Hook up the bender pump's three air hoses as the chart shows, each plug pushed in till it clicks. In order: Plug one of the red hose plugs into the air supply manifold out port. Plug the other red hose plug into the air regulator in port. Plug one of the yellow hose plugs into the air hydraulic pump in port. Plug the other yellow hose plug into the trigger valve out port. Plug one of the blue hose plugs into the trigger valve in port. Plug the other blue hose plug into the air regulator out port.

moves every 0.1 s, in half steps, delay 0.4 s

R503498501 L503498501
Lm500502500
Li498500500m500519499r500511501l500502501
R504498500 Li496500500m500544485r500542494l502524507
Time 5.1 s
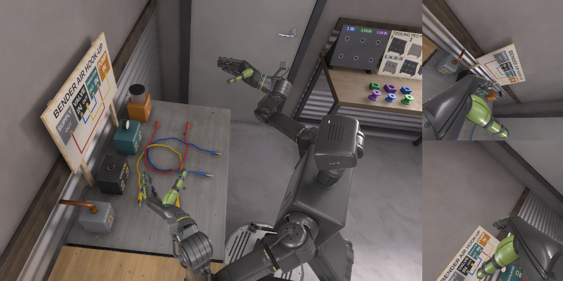C550 R524641453404495472473490596096t515488623i521606624m504606625r487607622l472604602e584712478 L481656347504490599592462492096t515512623i521394624m504394625r487393622l472396602e516726287

Li495500500m502556462r502564467l506554496
Li496500500m502543456r503553448l507562468
Lm502520467r502526452l504540454
Ll502514464
Lm500502493r500500492
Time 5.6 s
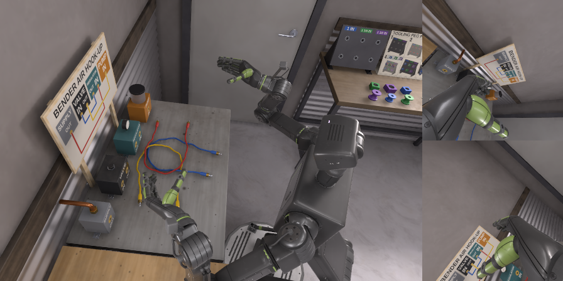C550 R524641453404495472473490596096t515488623i521606624m504606625r487607622l472604602e584712478 L481656347504490599592462492082t515512623i518394624m504437611r488435615l474421609e516726287

Lm500500495r500499497l501500497
Rm500498500 Ll501500498
Ri498500500m500481499r500489501l500498501 Ll501500498
Ri496500500m500456485r500458494l502476507
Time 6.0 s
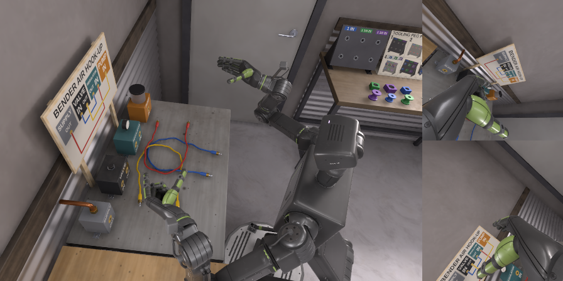C550 R524641453404495472473490596096t515488623i521606624m504606625r487607622l472604602e584712478 L481656347504490599592462492072t515512623i515395624m506457578r490461567l478462564e516726287

Ri495500500m502444462r502436467l506446496 Ll500500498
Ri496500500m502457456r503447447l507438468
Rm502480467r502475452l504460454
Rl502486464 Ll500499499
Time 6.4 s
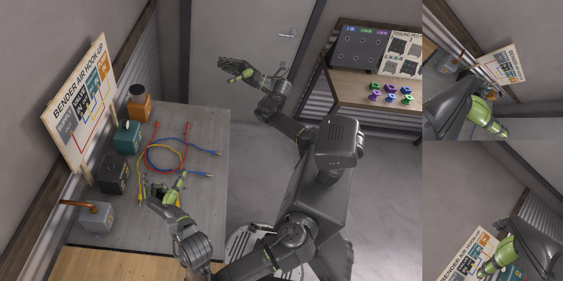C550 R524641453404495472473490596093t515488623i519606624m504586623r487592623l472599605e584712478 L481656347504490599592462492072t515512623i515395624m506457574r490460566l479462562e516726287

Rm500498493
Rm500500495r500500498l501500497 Lt500499501i500502501
Rr500500499l501500498 L510506515498502501500t500488501i500516499
Rl501500498 L519520538493504503500i500516500
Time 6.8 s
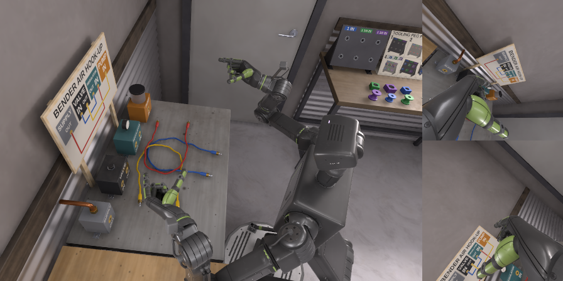C550 R524641453404495472473490596072t515488623i515605624m506544579r490540569l478538566e584712478 L481656347504490599592462492072t515512623i515395624m506457574r490460566l479462560e516726287

L526532563488508507500t500486501
Rl500500498 L531542580484512508500i500511487
L534548588480514510500t500496498i501512484
L537550591476514511500t500494493i501510485
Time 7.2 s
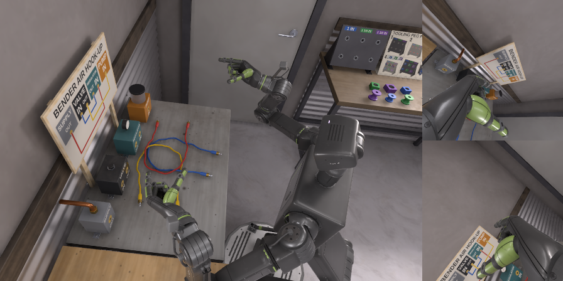C550 R524641453404495472473490596072t515488623i515605624m506543574r490540567l479538562e584712478 L482658351506493600592463492057t515505625i515409625m506457574r490459566l478461560e516727288

Rl500501499 L537548591475516512500t501490486i501509493
L537548591473516513500t501490483i501510498
L538548593472516515500t500490487i500505500
L536548593470518516500t500490494i500505500e481488557
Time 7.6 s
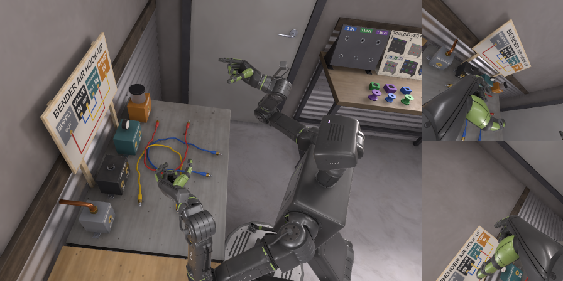C550 R524641453404495472473490596072t515488623i515605624m506544574r490540566l479538561e584712478 L490670369516508598594468488040t515495623i516423609m506457574r490459566l478461560e515729293

L536548593468518517500t501489498i501503500
L538548593469516519500t500497499i500504499
L538548593469516519500t501491497i502511495m500500498r500500498l501500498
L538548593467516519500t500499500i500501500m500500501r500501500l501500500
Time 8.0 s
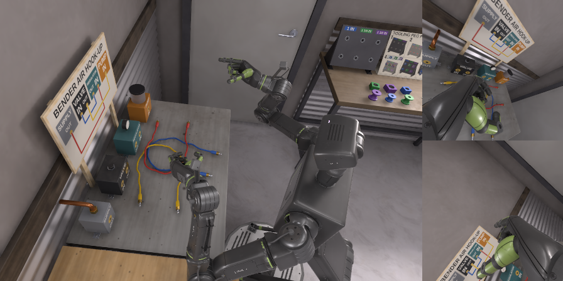C550 R524641453404495472473490596072t515488623i515605624m506544574r490540566l478539560e584712478 L497680387525528593595474482025t516483607i517430607m506457574r490459566l478461560e512728300

L538548593467514521500t501498501m500500501r500500501
L538548593469512520500t500501501i499498502r500500501
L540550592471512520500t501491497i502509497m500500498r500499498l500500498
L540550592473512519500t500499500i500499501m500499500r501500500l500500499
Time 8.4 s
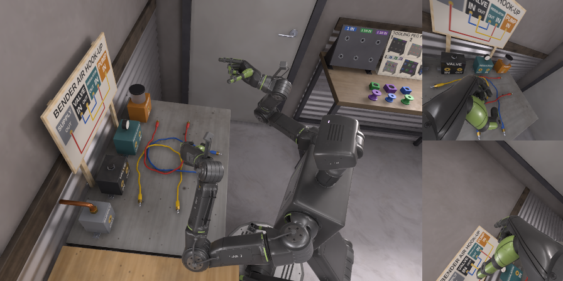C550 R524641453404495472473490596072t515488623i515605624m506544574r490540566l478539560e584712478 L506694410531557576595483474010t517472605i518439605m506457573r490460565l479461559e508722319

L540548592476510520500r500500501l500500501e508454572
L540550592477508519500m500500501l500500501e515456573
L537550591479508517500e527474582
L539552590480508516500e538484588
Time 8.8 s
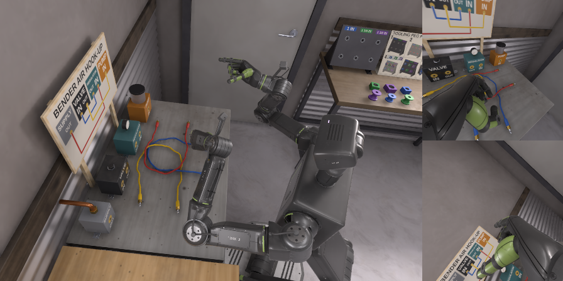C550 R524641453404495472473490596072t515488623i515605624m506544574r490540566l478539560e584712478 L514707430527577558594491468005t518468605i519440606m506457573r490459565l479461558e509717337

L539548584485504512500e535472574
L536542576490502508500e529452558
L526536563494502507500e528452549
L522528552e525462537
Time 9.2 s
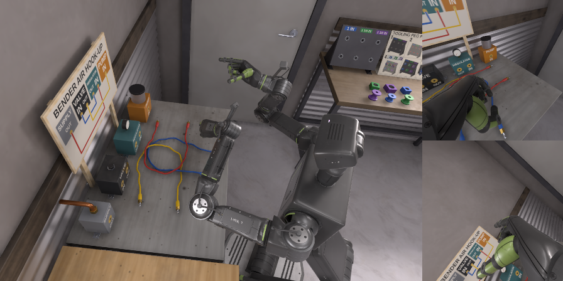C550 R524641453404495472473490596072t515488623i515605624m506544574r490540566l478539560e584712478 L522719451519589541593498462012t517472606i518434608m506457574r490460566l479461560e514709355

L515516533e516470524
L506506510
hold
hold
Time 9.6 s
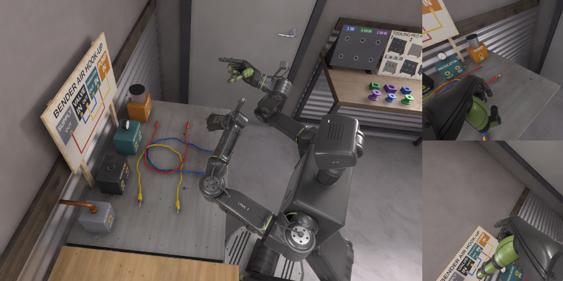C550 R524641453404495472473490596072t515488623i515605624m506544574r490540566l478539560e584712478 L527728464515592535592500461012t517472606i518434608m506457574r490460566l479461560e519702364

hold
hold
hold
L502496495
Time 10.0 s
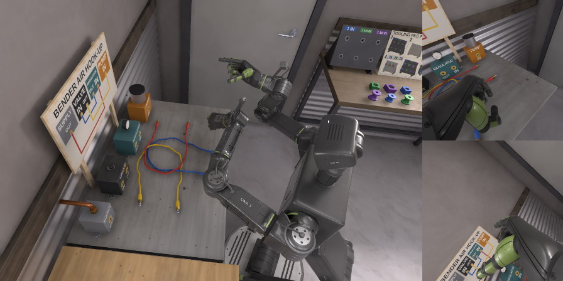C550 R524641453404495472473490596072t515488623i515605624m506544574r490540566l478539560e584712478 L528729467515592536592500461012t517472606i518434608m506457574r490460566l479461560e521698367

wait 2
L501496497
hold
B501499501
B506495506
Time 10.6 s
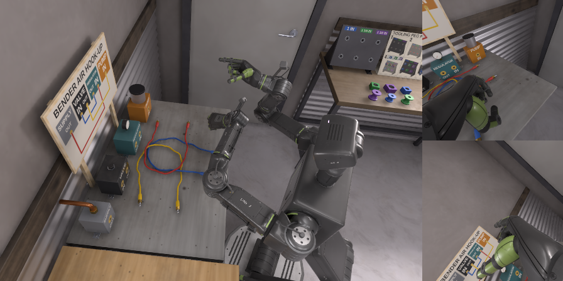C550 R524641453404495472473490596072t515488623i515605624m506544574r490540566l478539560e584712478 L528729467515592536592500461012t517472606i518434608m506457574r490460566l479461560e521698367

B515488516
B525480527
B533473537
B541468544
B546464549
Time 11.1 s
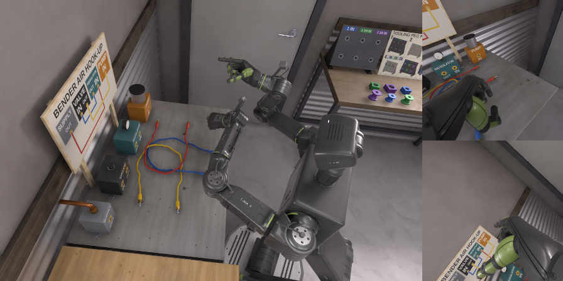C550 R522640453405495470470489595072t515488623i515605624m506544574r490540566l478539560e580712481 L525728467514592537593501463012t517472606i518434608m506457574r490460566l479461560e520698368

B549462553
B549462554
B548464551
B544466547
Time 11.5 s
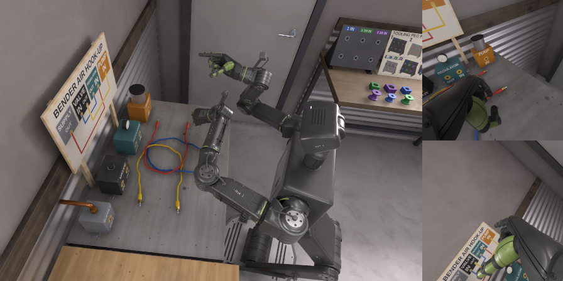C550 R500641461409495458458490590072t515488623i515605624m506544574r490540566l478539560e555712495 L502729475509592538597500475012t517472606i518434608m506457574r490460566l479461560e510698375

B538470541
B530476534
B521483524
B511491513
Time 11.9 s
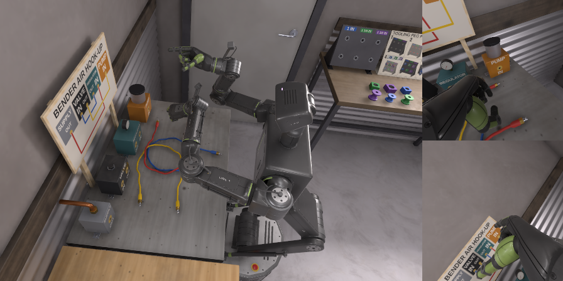C550 R472641465417495444445490583072t515488623i515605624m506544574r490540566l478539560e522712506 L472729480504592539600500491012t517472606i518434608m506457574r490460566l479461560e496698381

hold
hold
hold
hold
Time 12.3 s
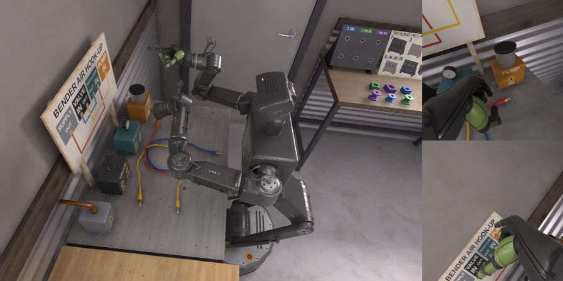C550 R459641465422495438438490578072t515488623i515605624m506544574r490540566l478539560e507712510 L458729480501592539600500499012t517472606i518434608m506457574r490460566l479461560e490698383

hold
hold
hold
hold
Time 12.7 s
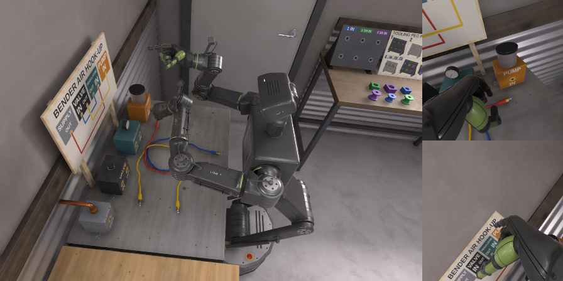C550 R461640464422495438438490578072t515488623i515605624m506544574r490540566l478539560e506712510 L459729479500592539600500499012t517472606i518434608m506457574r490460566l479461560e490698383

R505496496 L494518500e500496500
Re503500503 L482544503e501492502
L475558503e500504504
L475562503500502500500
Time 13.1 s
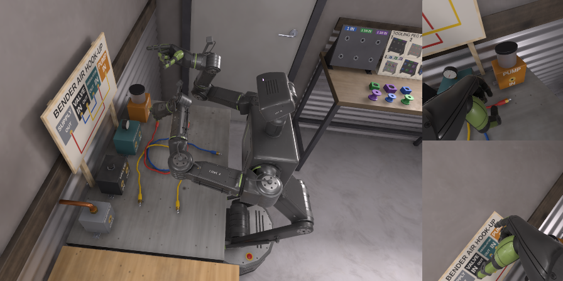C550 R460641465422495438438490578072t515488623i515605624m506544574r490540566l478539560e506712510 L459729479500592539600500499012t517472606i518434608m506457574r490460566l479461560e490698384

L478556504
L482548503
R503498497 L485538501
L489528500
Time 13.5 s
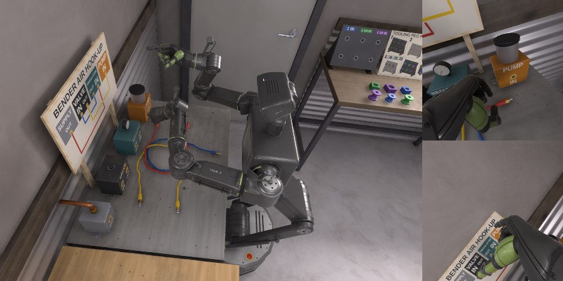C550 R460641465422495438438490578072t515488623i515605624m506544574r490540566l478539560e506712511 L453741480501592539600500498012t517472606i518434608m506457574r490460566l479461560e490700384

L495512498
hold
hold
hold
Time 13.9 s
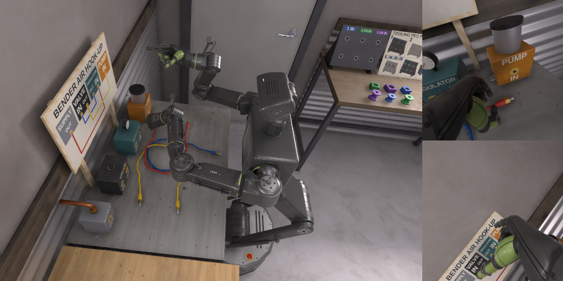C550 R460641465422495438438490578072t515488623i515605624m506544574r490540566l478539560e506712511 L450750481501592539600500498012t517472606i518434608m506457574r490460566l479461560e491705386

hold
L500512496502500499500t500498499i500502499r500500499
L499528492503502501500t501495498i501506497m500500498r500500498l500500498
L499534492503502501500t500498499i500503499m500499500r500500499l501500500
L500530494t501494498i501505498m500500498r500500498l500500498
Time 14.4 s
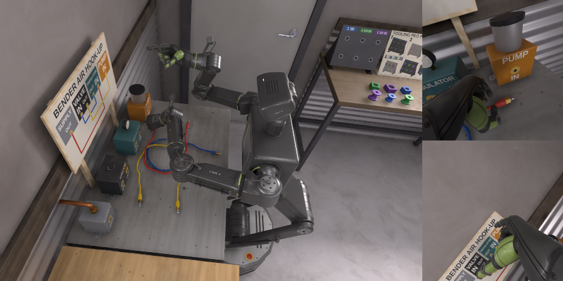C550 R460641465422495438438490578072t515488623i515605624m506544574r490540566l478539560e506712511 L449751481501592539600500498012t517472606i518434608m506457574r490460566l479461560e491705386

L500522496t500501502i500498502m500500502r500500501l500500501
L501516497l500500501e501504504
L502508499i499497502m500500502
Lt499503501r500500501
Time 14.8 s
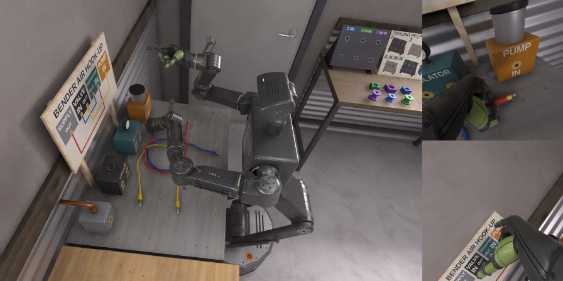C550 R460641465422495438438490578072t515488623i515605624m506544574r490540566l478539560e506712511 L449758480501591541600500497007t518469605i518438606m506456573r490460565l479461559e491710384

hold
Lt499504502
Li499498501
L504504499t500498502i500504501
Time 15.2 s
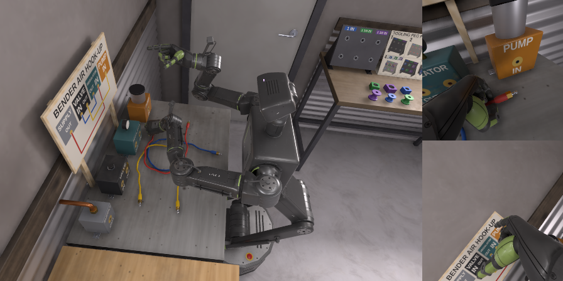C550 R460641465422495438438490578072t515488623i515605624m506544574r490540566l478539560e506712511 L449760480501591541600501497006t518468605i518437607m506457574r490460566l478461560e491710384

L504502499
L504500500t500497501
L503500501t500497500i501505500
Lt500497500i501505500
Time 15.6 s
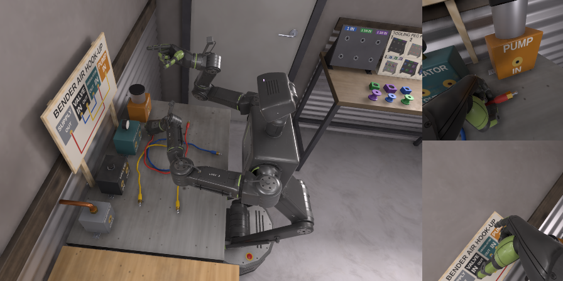C550 R460641465422495438438490578072t515488623i515605624m506544574r490540566l478539560e506712511 L449760480501591541600501497007t518469605i518437607m506457574r490460566l479461560e491710384

Li501505500
Lt499498500i500505500
Lt499497500i500506499
Lt500499500
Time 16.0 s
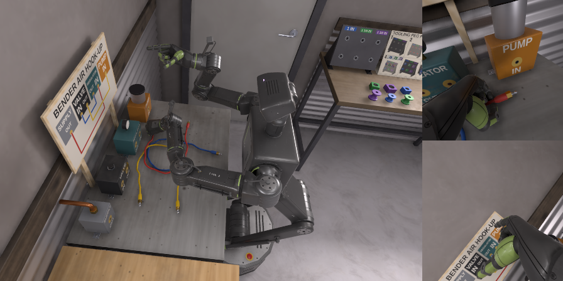C550 R460641465422495438438490578072t515488623i515605624m506544574r490540566l478539560e506712511 L449759480501591541600500497001t518466606i519442608m506457574r490460566l479461560e491710385

Lt500495497i501506496m500500499r500500499
Lt502484490i504516489m500500497r500500497l500500498
Lt503475483i506523481l501500497
Lt503474482i506524480m500500497r500500497
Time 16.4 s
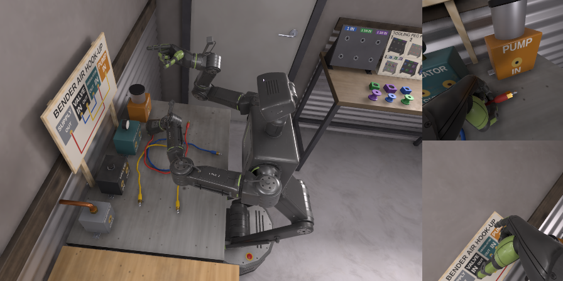C550 R460641465422495438438490578072t515488623i515605624m506544574r490540566l478539560e506712511 L449759481501591541600501497000t518465607i518445609m506457574r490460566l479461560e491710385

Lm500500497r500500497l501499497
L507488497m500500497r500500497
L511466496501498497500m500500497r500500497l501500498
L525444493501494497500t503477484i506523482m500500497r500500497l500500498
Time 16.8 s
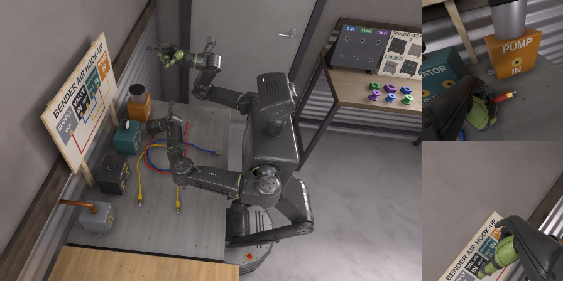C550 R460641465422495438438490578072t515488623i515605624m506544574r490540566l478539560e506712511 L448759481501591541600500497000t518464606i519446608m506457572r490460564l479461557e491710385

L546432491499488496500t502480487i504520485m500500497l500500498
L554436473498480494500t502484491i504517489m500500497r500499497l500500498e494460490
L547450439500474494500m500500497l500499498e488466464
L527470410500470494500t502481489i504519487m500500497r500499498l500499498
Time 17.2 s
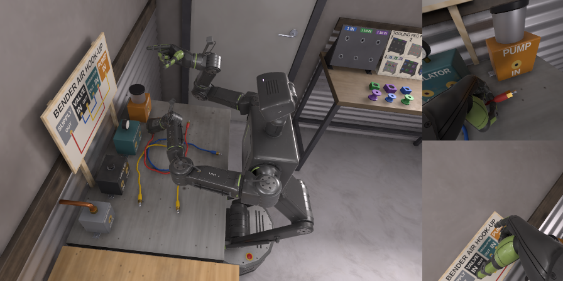C550 R460641465422495438438490578072t515488623i515605624m506544574r490540566l478539560e506712511 L451753480501591541600499499000t518463606i519445608m506457568r490460560l479460554e490707384

L507484396499468492500t502479486i505521484m500499498r500499499
L497494392498464490500t503476484i506523482l500499499
L494498391500462489500t503474481i506525479m500499499r499499499e494500436
L495498393500462489500r499499499e497500432
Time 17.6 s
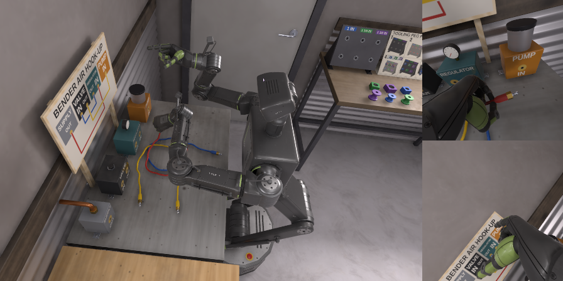C550 R460641465422495438438490578072t515488623i515605624m506544574r490540566l478539560e506712511 L460743468497592540598495518000t518464606i519446608m506456564r490459557l478459552e488701376

L492498391500460489500t503475482r499498499e501502435
L492500391502458489500e504502432
L492500391503456490500
L494498391505456490500
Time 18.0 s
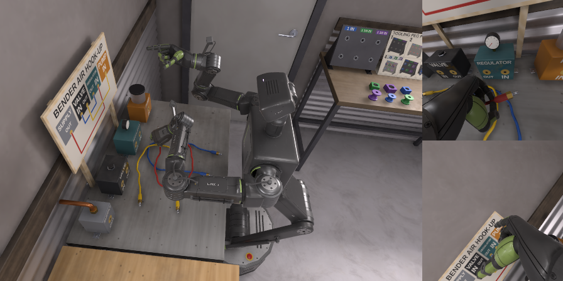C550 R460641465422495438438490578072t515488623i515605624m506544574r490540566l478539560e506712511 L459742448493592539591489541000t518463606i519445608m506455563r490458556l478458551e487701365

R503496497 L494498391505456490500e515504432
L493500393505458490500t503476483i506524481e519482426
L494498395505458492500e521480432
L494498395506460493500t503478485i505523483e526494430
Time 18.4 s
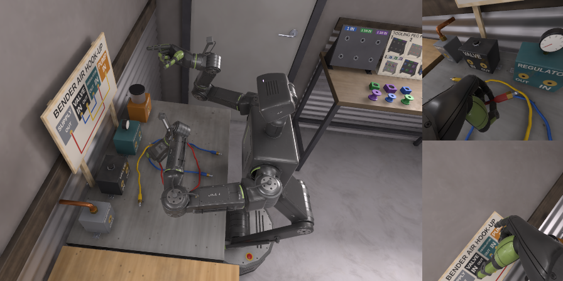C550 R460641465422495438438490578072t515488623i515605624m506544574r490540566l478539560e506713511 L457742424488592538572482567000t518463606i519445608m506455562r490457556l478458551e488702350

L495500393506460493500i505522484e532506428
L493496393508462493500t502482489i504519487m500499499r500499499l500499499e537504428
L494498395508464493500t501486493i503515491e541504433
L494498395507466495500t501488494i503514492r500500499e544506436
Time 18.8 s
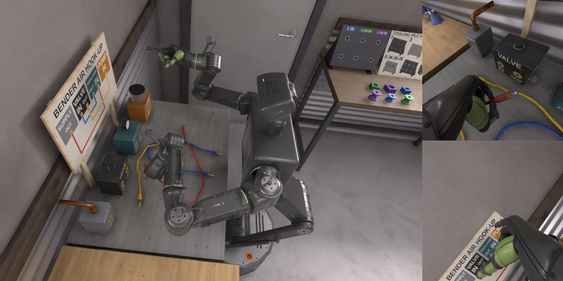C550 R460641465422495438438490578072t515488623i515605624m506544574r490540566l478539560e506713511 L455743398481591537542473587000t518463606i519445608m506455562r490457556l478458551e494700329

L492498396506468498500t501487493e545502440
L493504400504472499500i503514491m500500501l501501501e547502443
L490502407504478499500r500500501
L486510424504484499500
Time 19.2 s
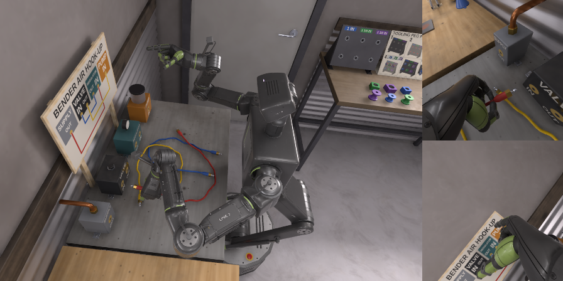C550 R460640465422495438438490578072t515488623i515605624m506544574r490540566l478539560e507712511 L453742374474589537515466593000t518464606i519446609m506454561r490456555l478457550e503701314

L480522443502488499500
L479524467500492500500
L482524488
L489516498
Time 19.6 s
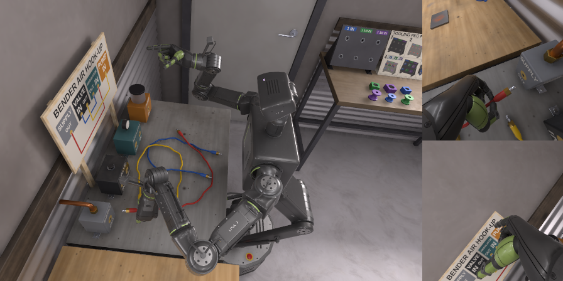C550 R460641464422495438438490578072t515488623i515605624m506544574r490540566l478539560e506712511 L451744354469589535498463593000t518464606i519446609m506454562r490457556l478458551e512702304

hold
hold
hold
hold
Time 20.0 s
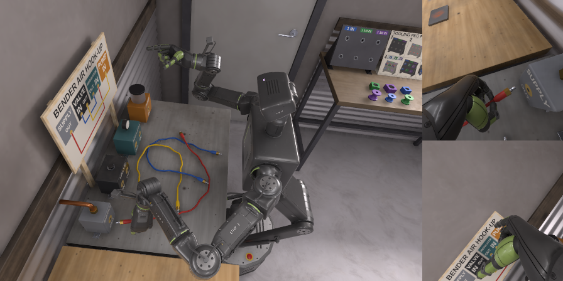C550 R460641464422495438438490578072t515488623i515605624m506544574r490540566l478539560e506712511 L446749349468589534495463593000t518464606i519446609m506454562r490457556l478458551e513704303

hold
hold
hold
L501498504
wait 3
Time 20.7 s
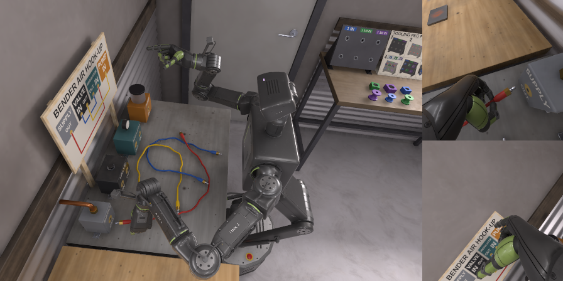C550 R460641464422495438438490578072t515488623i515605624m506544574r490540566l478539560e506712511 L446749349468589534495463593000t518464606i519446609m506454562r490457556l478458551e513704303

L493498509
L486498518
L483498517
L485498510
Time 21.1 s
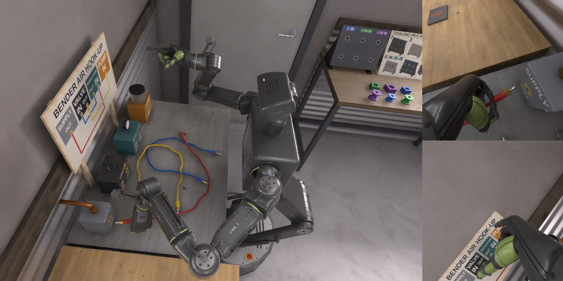C550 R460641464422495438438490578072t515488623i515605624m506544574r490540566l478539560e506712511 L446749350468589534495463593000t518464606i519446609m506454562r490457556l478458551e513704303

hold
hold
L503496501
hold
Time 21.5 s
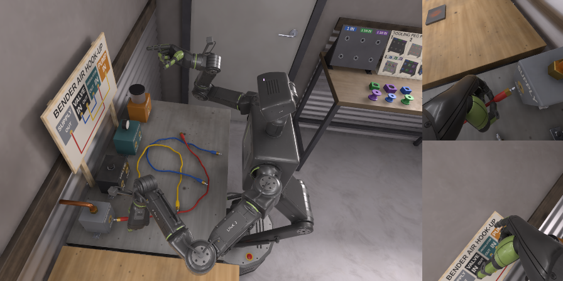C550 R460641465422495438438490578072t515488623i515605624m506544574r490540566l478539560e506712511 L443750353468589534495463593000t518464606i519446609m506454562r490457556l478458551e510704306

hold
hold
L496498500
L489498500
L487498501
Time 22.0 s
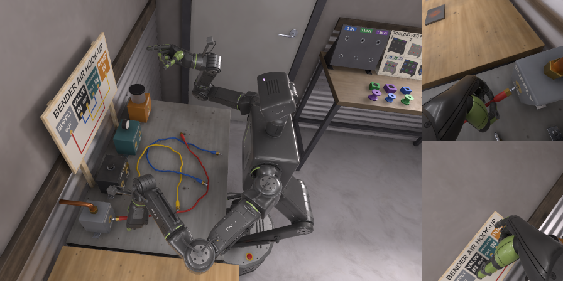C550 R460641464422495438438490578072t515488623i515605624m506544574r490540566l478539560e506712511 L442750353468589534495463593000t518464606i519446609m506454562r490457556l478458551e509704307

L487496499
L493496494
L495494487t502484491i504516489
L494496483t502482489i504519487
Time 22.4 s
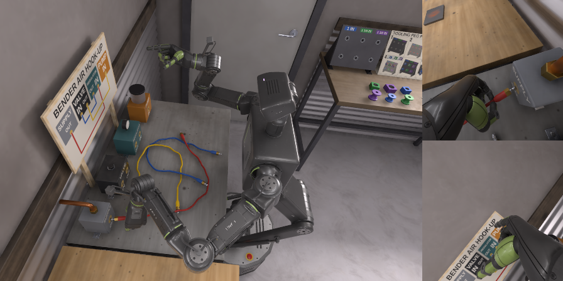C550 R460641464422495438438490578072t515488623i515605624m506544574r490540566l478539560e506712511 L440750353468589534495463593000t518464606i519446609m506454562r490457556l478458551e508705308

L492496486t503479487i505521485
Lt503477485i505523483
L495496498t503475482i506524480
Lt503474481i506525479
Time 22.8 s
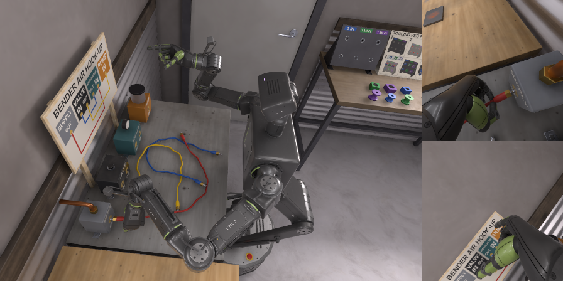C550 R460641465422495438438490578072t515488623i515605624m506544574r490540566l478539560e506712511 L439749351468589534495463593000t518464606i519446609m506454562r490457556l478458551e509704308

Lt504474481
hold
L487496501501500497500
L481494501500502496500
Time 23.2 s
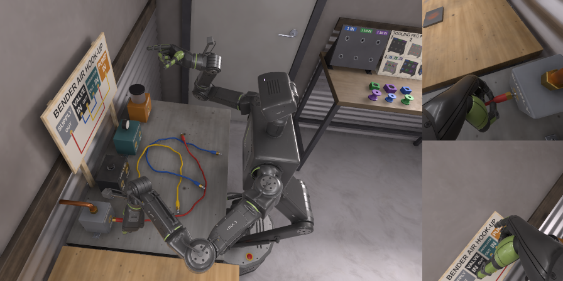C550 R460641465422495438438490578072t515488623i515605624m506544574r490540566l478539560e506712511 L439749350468589534495463593000t518463606i519445608m506454562r490457556l478458551e509704307

L483494500
L483494500500500500500
L481496501
L479496502
